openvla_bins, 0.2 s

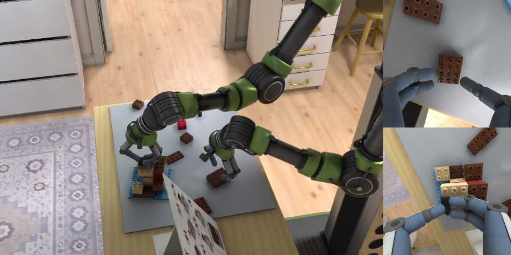R -152 104 1486, -7 72 69, 100 9 1, 6, tips 0 -12 128, 12 11 130, -12 12 130. L 90 138 1533, 0 73 68, -59 -55 59, 40, tips 0 30 130, 12 -28 131, -12 -28 131. Base. Camera 1200, 0 -73 -68

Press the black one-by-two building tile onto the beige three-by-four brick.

129 129 130 128 128 128 0 128 128 128 128 128 128 128 128 128 128 128 128 128 128 128 82 128 128 128 128 128 128 128 128 128 128 128 128
